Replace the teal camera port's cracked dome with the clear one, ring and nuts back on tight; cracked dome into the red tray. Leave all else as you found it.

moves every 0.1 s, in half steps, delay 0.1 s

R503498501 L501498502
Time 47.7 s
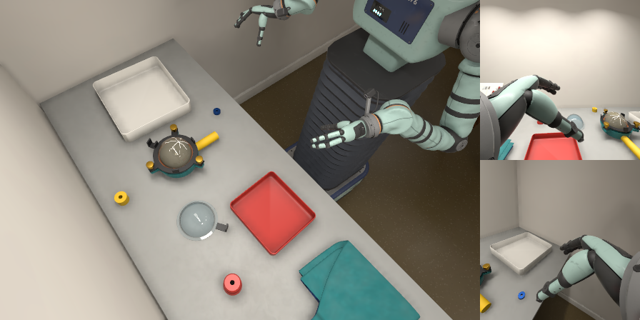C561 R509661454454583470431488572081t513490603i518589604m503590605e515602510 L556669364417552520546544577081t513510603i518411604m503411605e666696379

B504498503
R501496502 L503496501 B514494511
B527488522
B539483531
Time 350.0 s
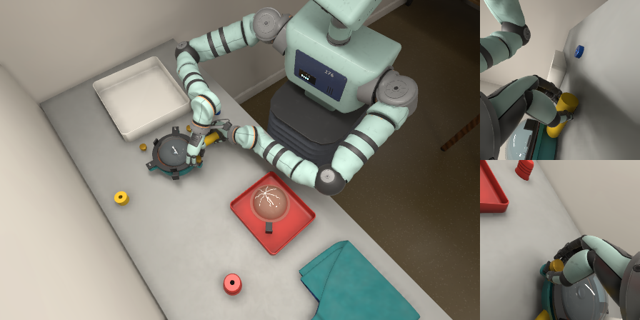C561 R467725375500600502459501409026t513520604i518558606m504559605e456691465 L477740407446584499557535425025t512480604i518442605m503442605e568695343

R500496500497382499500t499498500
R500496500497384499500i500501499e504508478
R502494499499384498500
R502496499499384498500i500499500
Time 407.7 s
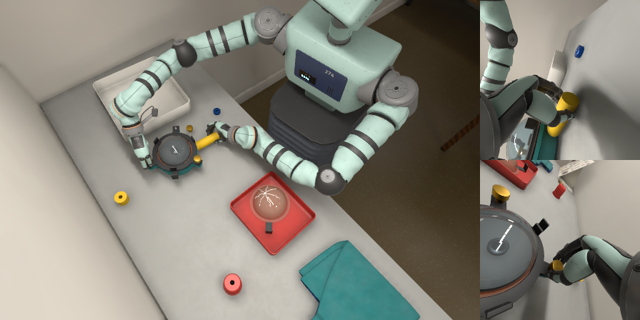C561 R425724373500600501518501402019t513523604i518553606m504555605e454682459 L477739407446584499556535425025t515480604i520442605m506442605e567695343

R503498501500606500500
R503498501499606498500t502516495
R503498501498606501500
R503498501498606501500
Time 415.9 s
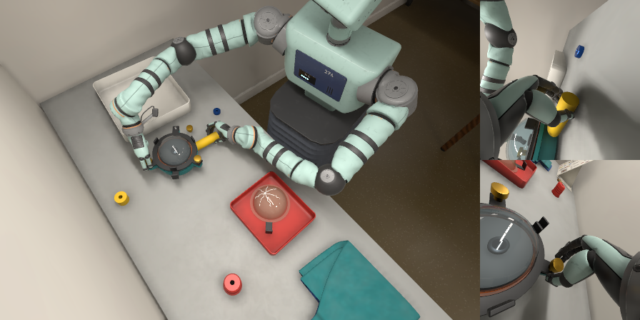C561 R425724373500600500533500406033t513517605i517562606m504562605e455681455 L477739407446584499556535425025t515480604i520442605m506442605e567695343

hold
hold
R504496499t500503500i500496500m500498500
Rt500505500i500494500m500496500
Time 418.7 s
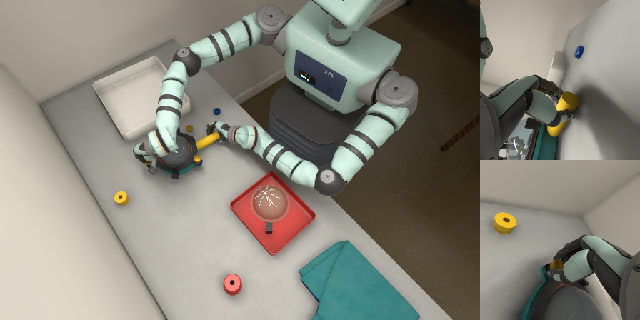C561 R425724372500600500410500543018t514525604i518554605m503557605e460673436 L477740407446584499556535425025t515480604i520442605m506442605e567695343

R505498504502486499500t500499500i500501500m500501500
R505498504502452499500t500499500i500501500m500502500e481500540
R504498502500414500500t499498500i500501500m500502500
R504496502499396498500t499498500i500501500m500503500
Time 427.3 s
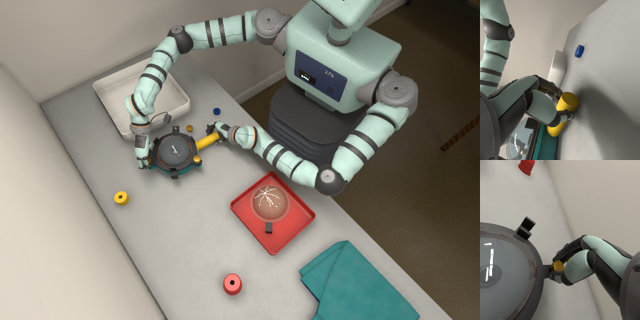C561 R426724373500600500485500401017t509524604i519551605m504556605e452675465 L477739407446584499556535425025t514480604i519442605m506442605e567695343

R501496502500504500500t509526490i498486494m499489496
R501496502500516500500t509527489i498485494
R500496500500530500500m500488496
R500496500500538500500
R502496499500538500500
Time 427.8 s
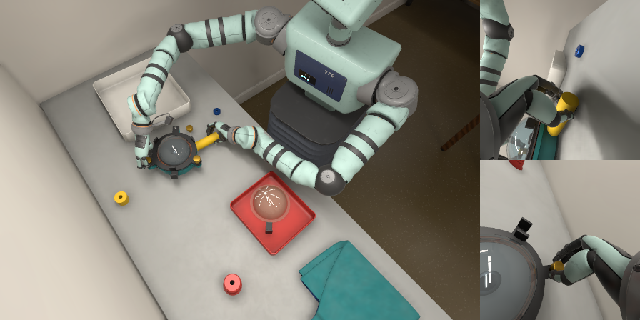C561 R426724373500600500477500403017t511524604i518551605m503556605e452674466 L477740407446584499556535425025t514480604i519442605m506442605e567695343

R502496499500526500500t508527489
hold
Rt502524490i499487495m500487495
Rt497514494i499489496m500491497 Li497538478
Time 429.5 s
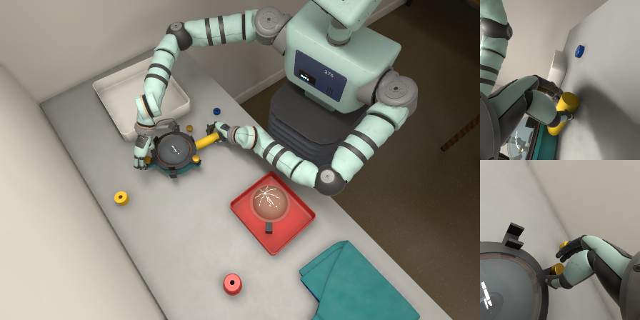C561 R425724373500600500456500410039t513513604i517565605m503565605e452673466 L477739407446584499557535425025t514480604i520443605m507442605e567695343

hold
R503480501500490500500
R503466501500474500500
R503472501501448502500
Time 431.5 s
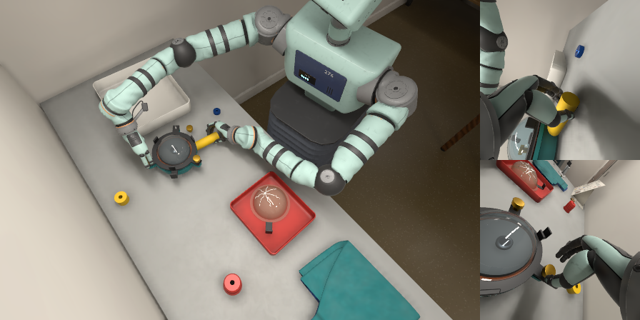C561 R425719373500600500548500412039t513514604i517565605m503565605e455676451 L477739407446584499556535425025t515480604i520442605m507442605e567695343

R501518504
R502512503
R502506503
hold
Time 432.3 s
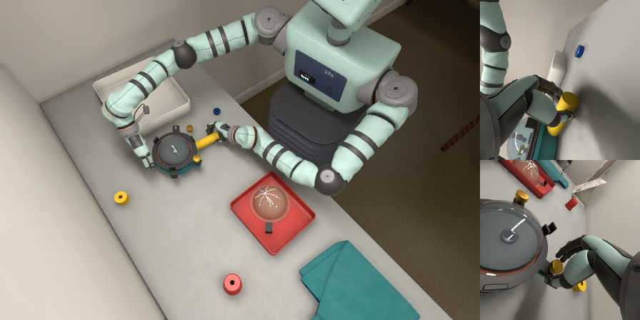C561 R424724374500600500547500412039t513514604i517565605m503565605e455679451 L477739407446584499556535425025t515480604i520442605m507442605e567695343

hold
R503496501498500501500t500503500i500498500m500497500
R502498499t500505500i500495500m500495500
Rm500495500
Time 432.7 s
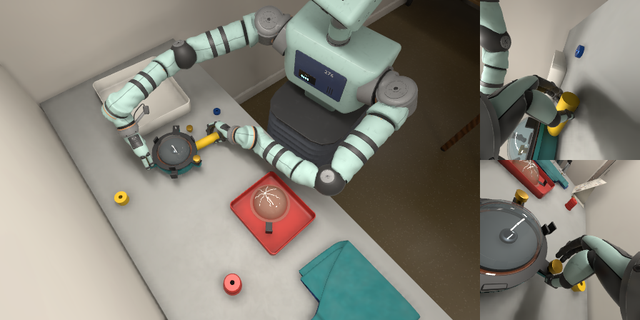C561 R424724374500600500547500412036t513515604i517564605m503564605e455679451 L477739407446584499556535425025t515480604i520442605m507442605e567695343

Rt500504500i500495500m500495500
Rt500504500i500496500m500495500
Rt500504500i500496500m500495500
Rt500504500i500496500m500495500
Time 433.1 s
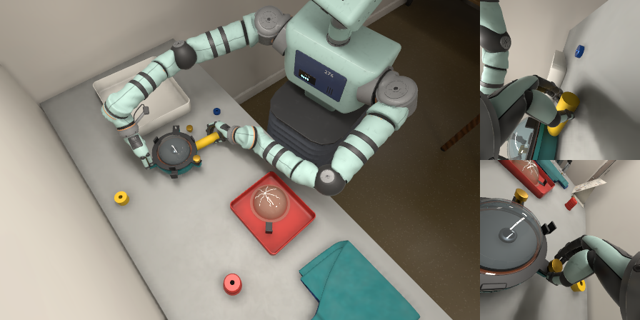C561 R424724374500600500547500412025t513520604i517558605m503557605e455679451 L477739407446584499556535425025t515480604i520442605m507442605e567695343

Rt500504500i500495500m500494500
Rt500499500i501500500m500499500
R504496502t500506499i500497499m500498499
Rt501513497i500493498m500497498
Rt501512497
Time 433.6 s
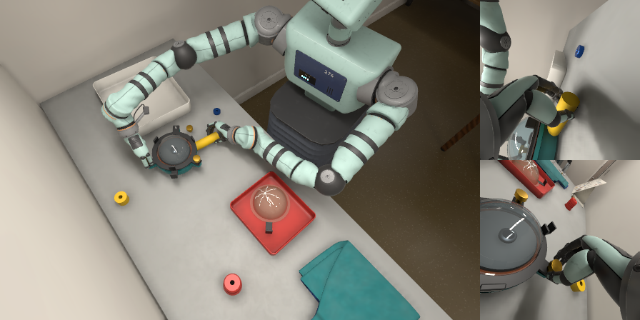C561 R424724374500600500547500412022t513521605i518556605m503555606e455679451 L477739407446584499556535425025t515480604i520442605m507442605e567695343

Rt501512497i500492498m500495498
hold
Ri499491498m501494498
Rt501512497
R503496501501502502500t501515496i499490497m501494498
R503496501501516502500t502521493i499486495m500492497
R504496502500530500500t502522492i499485495
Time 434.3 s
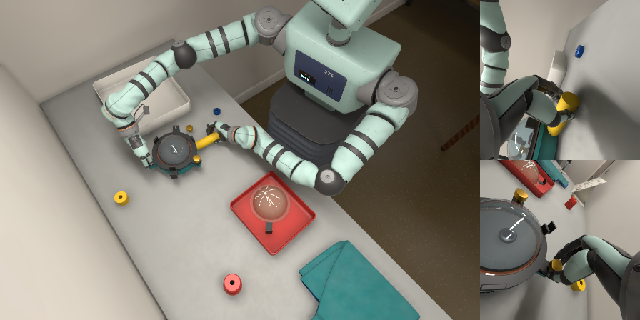C561 R424724374499600500545500411019t513523604i518555605m504554605e455679451 L477739407446584499556535425025t515480604i520442605m507442605e567695343

R504496502499538498500t503524491m500491496
R503496501498538501500t505525490i499484494
R503496501498524501500t507526490i499484494m501490496
Li496537478m498523490
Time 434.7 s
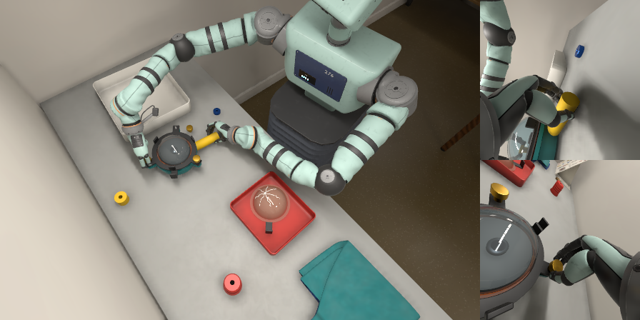C561 R424724374499600500523500403018t509524604i518554605m503554605e453679459 L477739407446584499556535425025t515480604i520443605m507442605e567695343

R502496499t509526490
hold
R502496499500504500500e501494494 Lm495524489
R502496499500516500500t510526489e498490504
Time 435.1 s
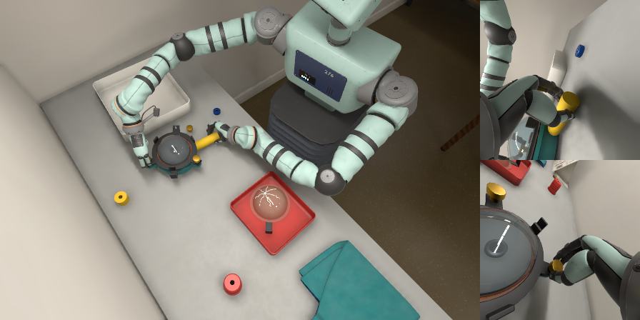C561 R424724374500600499519500402018t508524604i518554605m503554605e453679460 L477739407446584499557535425025t515480604i520443605m509442605e567695343

R502496499500530500500
R502496499500538500500 Lm501521491
R502496499500538500500t511526490
R503496501500526500500
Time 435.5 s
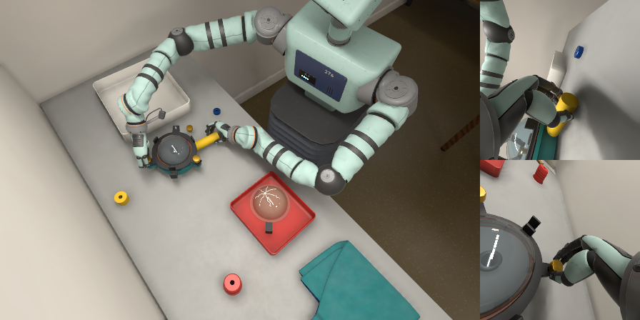C561 R424724374500600500497500400018t508524604i518554605m504554605e452676464 L477740407446584499556535425025t513480604i519443605m502442605e567695343

Rt513527489
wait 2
Rt505514496i499492498m500494498
Rt499500500i500499500m500499500
Rt499499500i500501500m500501500
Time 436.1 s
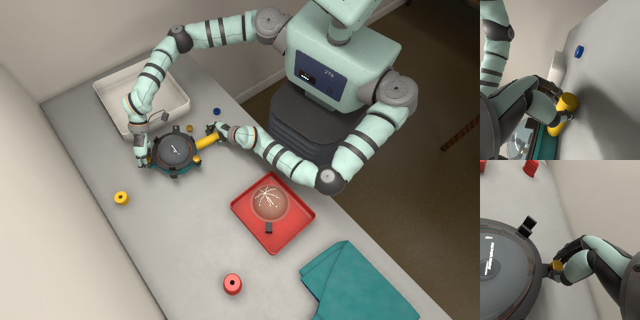C561 R425724374500600500490500401018t511523604i518553605m504555606e452675465 L477740407446584499556535425025t514480604i519443605m503442605e567695343

R500496500t499498500i500502500m500501500
Rt500498500i500502500m500502500
Rt500498500i500502500m500503500
Rt501493500i500509500m500508500
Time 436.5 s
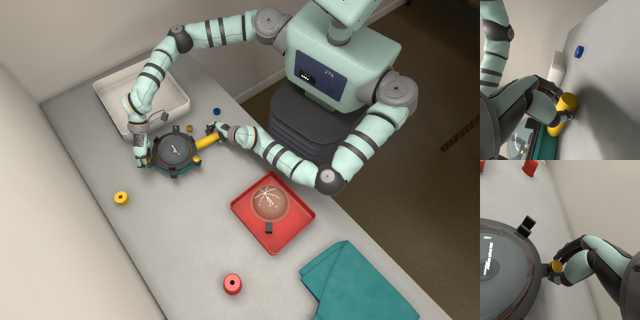C561 R424724374500600500489500401023t510521604i518556605m503556606e452675465 L477740407446584499556535425025t514480604i519443605m503442605e567695343

Rm500507499
Rt502496500i499505500
hold
hold
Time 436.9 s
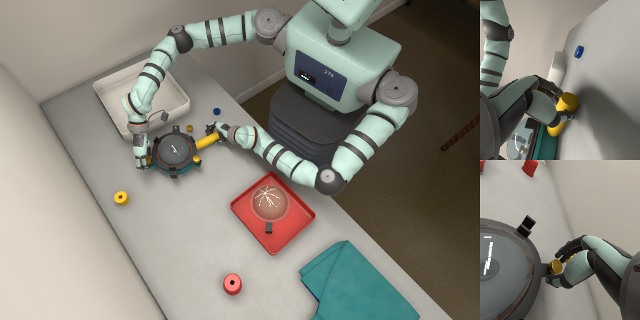C561 R424724374500600500489500401036t511515604i518564605m503563606e452675465 L477740407446584499556535425025t514480604i519443605m503442605e567695343

hold
Rm500499500
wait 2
R503470501500506500500
R506446505500514500500
R525438534500524500500
R546448563500534500500
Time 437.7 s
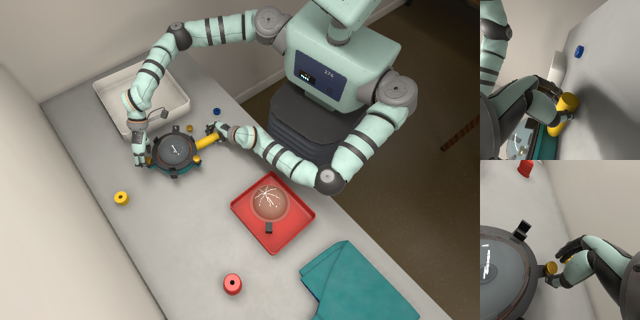C561 R424719374500600500484500401036t512515604i517563605m503563605e452672467 L477740407446584499556535425025t514480604i519443605m503442605e567695343

R558466584500536500500
R563486592502532499500
R566496593501530497500
R566500593501530497500
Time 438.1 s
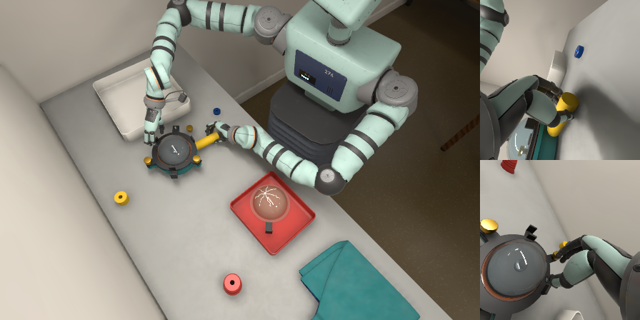C561 R436711391499600499460499408036t512515604i517563605m503563605e453661486 L477740407446584499556535425025t514480604i519443605m503442605e567695343

R564504594502532499500
R562516591503532498500
R551546571502530496500
R536572548502528499500
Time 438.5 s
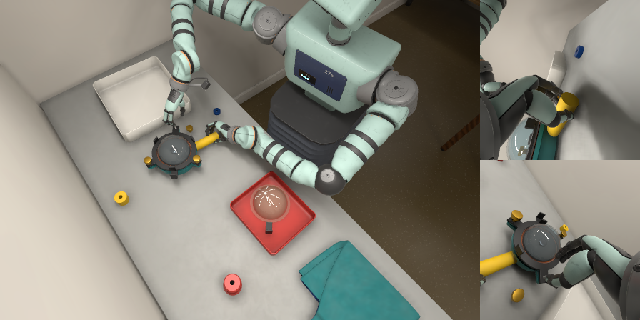C561 R449713411499600499439499421036t512515604i517563605m503563605e459653503 L477740407446584499556535425025t514480604i519442605m503442605e567695343

R519572524502520499500
R507558507502510499500
R503538501502506499500
R503522501500504500500
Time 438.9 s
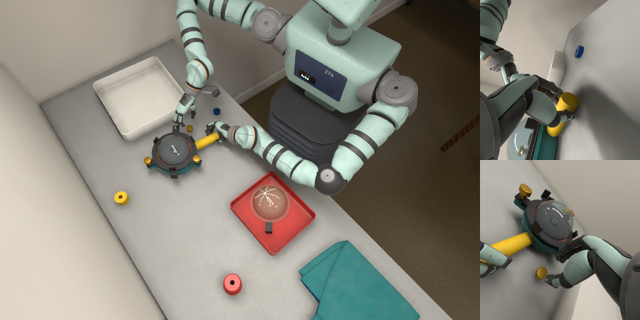C561 R454728417500600500428500431036t512515604i517563605m503563605e459659503 L477740407446584499556535425025t514480604i519442605m503442605e567695343

R502516503m500503501 Li497538477m502522490
R501516502
Rm500503502
Rm500504502
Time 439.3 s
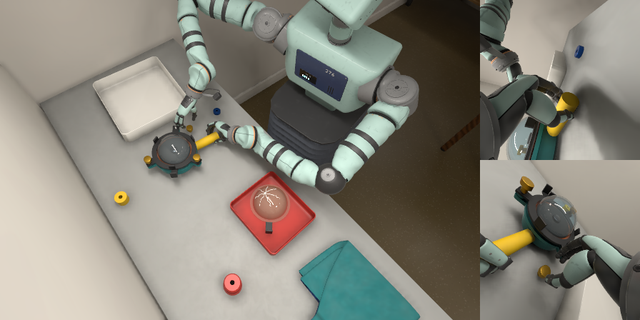C561 R454730418498600498426498432035t512515604i517563605m504561604e458660503 L477739407446584498556535425025t514480604i519442605m508442605e567694343

R503512501504500495500m500505503 Lm495523490
Rm500506503
R502516499m500506503
R503530501504500492500m500506502e495510489
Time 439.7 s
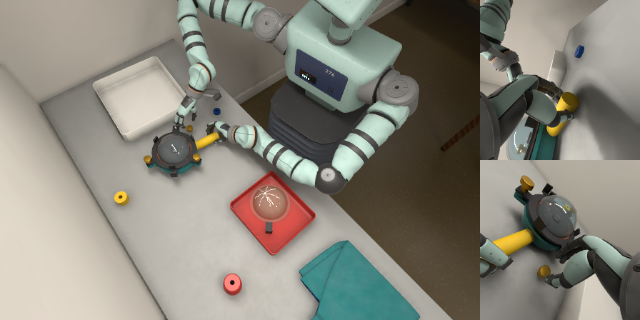C561 R454730418498600498426497432035t512515604i517563605m503561605e458660503 L477740407446584498557534425025t514480604i519442605m505442606e567695343

R506548501508500490500m500507502
R504556499
R496542498m499510502
R491526501m499509501
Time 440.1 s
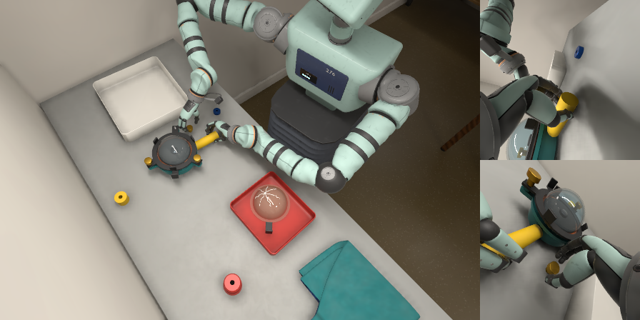C561 R456737418500600500427500432035t512515604i517563605m505561606e457664501 L477739408446584499556535425025t514479604i518441605m503441606e567694343

R494512502m498509500
R494506502
R494504499m498508499
hold
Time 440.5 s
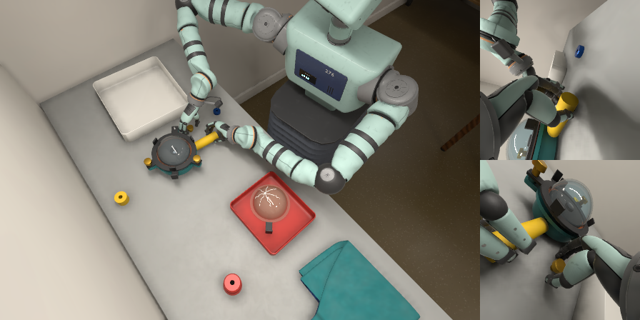C561 R456741418501600501427501432036t512515604i517563605m505564607e457666500 L477740407446584499556535425025t514479604i518441605m503441606e567695343

Rm497507499
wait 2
R492500498m496508499
hold
Rm496508499
hold
Rt500503500i500497500m498502500
R486494500t500505500i500495500m499497501
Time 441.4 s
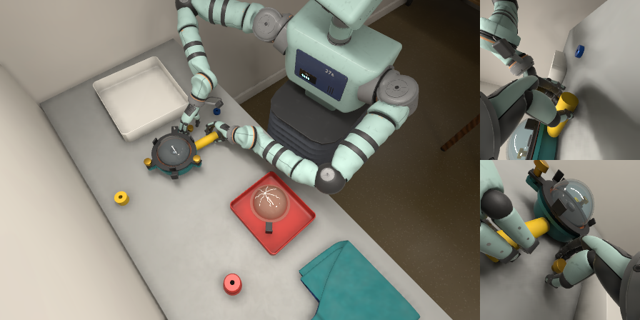C561 R456741418501600501427501432036t512515604i517563605m504563605e457667500 L477740407446584499556535425025t514479604i518441605m503441606e567695343

R483488500501504497500i500495500m499496501
R486490500t500505500i500495500m499496501
Rt500504500i500495500m499496500
Rt500499500i500495500m499500500
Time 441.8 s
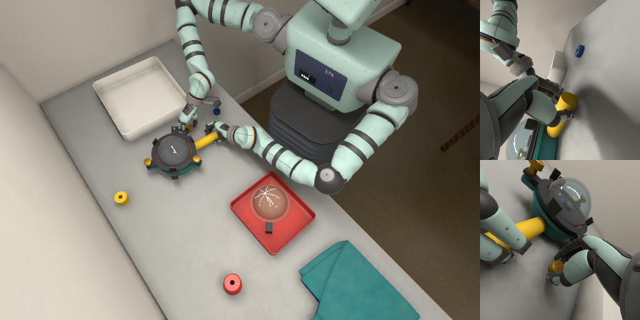C561 R454740418501600501427501432024t513519605i517557605m504554605e457666500 L477740407446584499556535425025t514479604i518441605m503441606e567695343

Ri500494500 Lt510450463m501524489
Ri500494500
Ri500494500
hold
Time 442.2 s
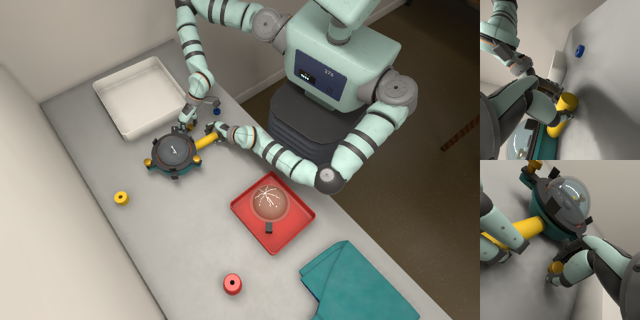C561 R454740418501600501426502433022t512517605i517551606m504552605e457665501 L477740407446584499556535425025t514479604i518441605m503441606e567695343

Rt501509499i500497499m500499500
Rt501515497i500493497m500496499
Rt501519495i500490495m500495498
Rt501515496
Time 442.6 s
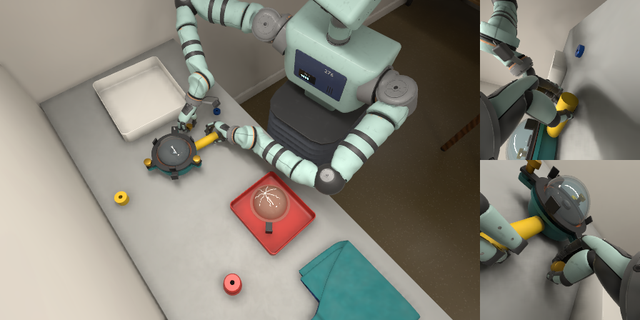C561 R454740418502600501426502433015t513522604i518548605m504550605e457665501 L477740407446584499556535425025t514479604i518441605m503441606e567695343

Rt501515496i499490496m500495498
hold
hold
R502468499500490500500m501495498
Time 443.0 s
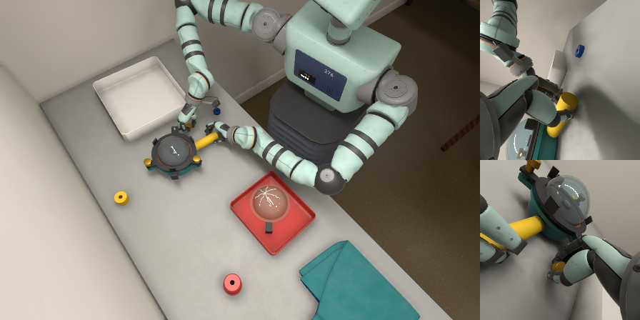C561 R454740418502600501426502433013t513522604i518546604m503550605e457665501 L477740407446584499556535425025t514479604i518441605m503441606e567695343

R501438497500480500500
R497408495500464500500
R494396495502450499500
R489416491501434497500
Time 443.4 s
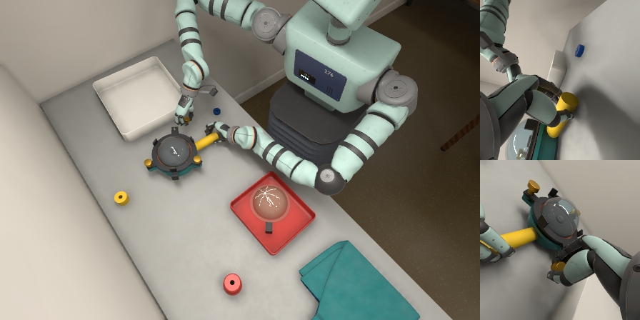C561 R453729418502600501437502423013t513522604i518546604m504550605e459657504 L477740407446584499556535425025t514479604i518441605m503441606e568695343

R481444486499420498500
R474466484497414499500i499492497m500494497
R470482482496412498500
R471490479494410499500
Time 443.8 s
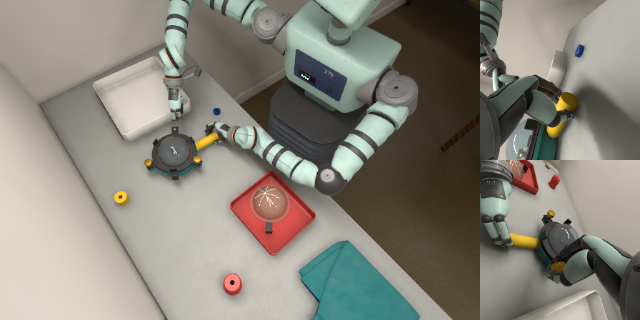C561 R448717415502600503496503400013t512522604i518546604m504550605e461651507 L477740407446584499556535425025t514479604i518441605m503441606e567695343

R472496480494406499500
R477502484496410498500
R485510489497418499500e475546428
R493512493498436501500e481532433
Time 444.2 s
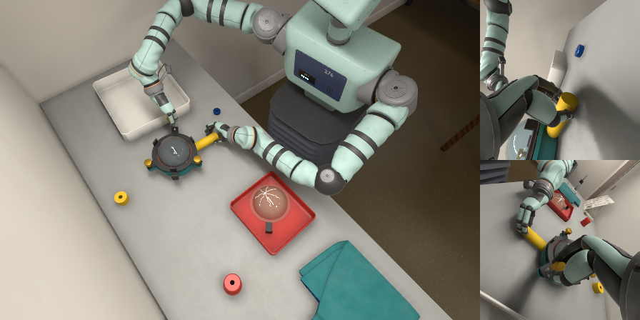C561 R442718411502600501560499420013t512522604i518546605m503550605e455661495 L477740407446584499556535425025t514479604i518441605m503441606e568695343

R499512496500458500500
R503510501501476502500
R504504502501486502500t501513497i499494498
R503500501501492502500t501510498i500495499m500495498
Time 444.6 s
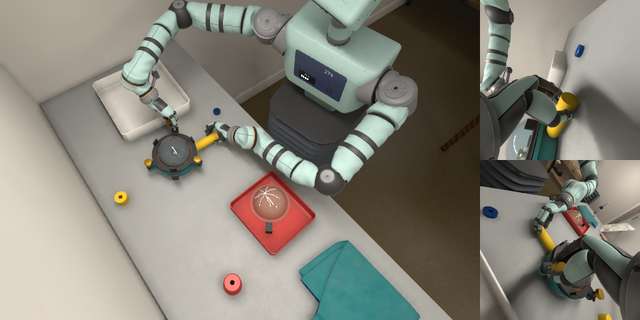C561 R441721411502600501580499440013t512522604i518546605m503550605e453666486 L477740407446584499556535425025t514479604i518441605m503441606e567695343

hold
R504498499i500495498
hold
hold
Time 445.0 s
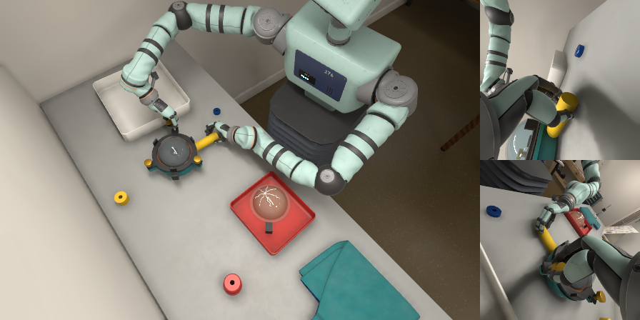C561 R441721411502600501582499443013t513522604i518546605m503550605e452667485 L477740407446584499556535425025t514479604i518441605m503441606e568695343

hold
R507500500500500514500
R513502498500500529500
R516500499501500533500
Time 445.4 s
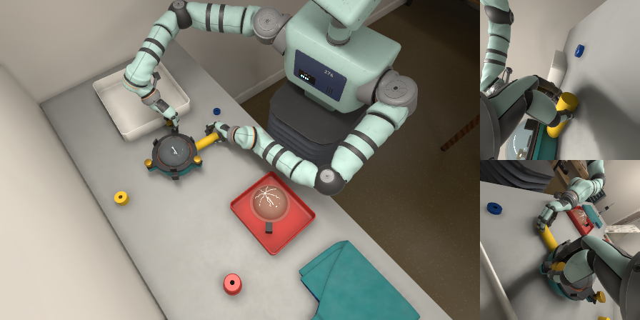C561 R441722411494600501582505443013t513522604i518546605m503550605e453666486 L477740407446584499556535425025t514479604i518441605m503441606e568695343

R516500499500500532500m501495497
R513502498500500529500
R513502498500498524500
R511498498500500517500
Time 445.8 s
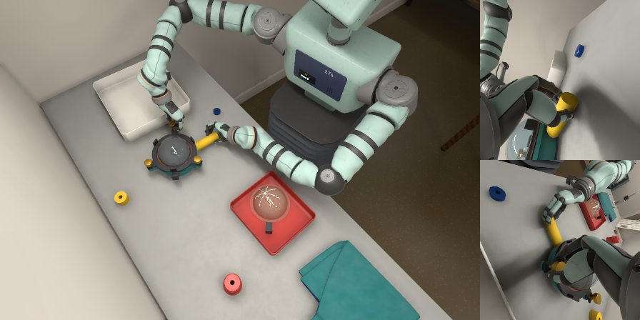C561 R443723410474596502579523443013t513522604i518546605m503550605e453663489 L477740407446584499556535425025t514479604i518441605m503441606e567695343

R507498500500500510500
hold
hold
hold
R502500499
